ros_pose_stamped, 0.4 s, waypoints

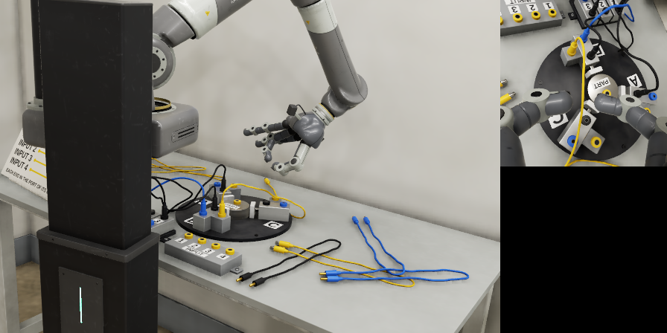R 374 -189 183, -40 57 -72, 61 75 26, 23, tips 0 -24 158, 30 124 157, 0 22 160, -30 124 157. Base. Camera -1023 -729 636, 88 38 -30, 41 -91 6
pose: {position: {x: 0.3739, y: -0.1895, z: 0.1835}, orientation: {x: -0.264, y: -0.888, z: -0.236, w: 0.295}}
gripper: {position: 0.0227}
thumb: {thumb_x: 0.0000, thumb_y: -0.0241, thumb_z: 0.1582}
index: {index_x: 0.0303, index_y: 0.1244, index_z: 0.1572}
middle: {middle_x: 0.0000, middle_y: 0.0218, middle_z: 0.1604}
ring: {ring_x: -0.0303, ring_y: 0.1244, ring_z: 0.1570}
base: {forward: 0.0000, left: 0.0000, turn_left: 0.000}

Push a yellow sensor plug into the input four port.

pose: {position: {x: 0.4825, y: -0.1627, z: 0.1535}, orientation: {x: -0.100, y: -0.969, z: -0.146, w: 0.175}}
gripper: {position: 0.0230}
thumb: {thumb_x: 0.0000, thumb_y: -0.0241, thumb_z: 0.1583}
index: {index_x: 0.0303, index_y: 0.1242, index_z: 0.1577}
middle: {middle_x: 0.0000, middle_y: 0.0219, middle_z: 0.1603}
ring: {ring_x: -0.0303, ring_y: 0.1236, ring_z: 0.1576}
base: {forward: 0.0001, left: 0.0000, turn_left: 0.000}
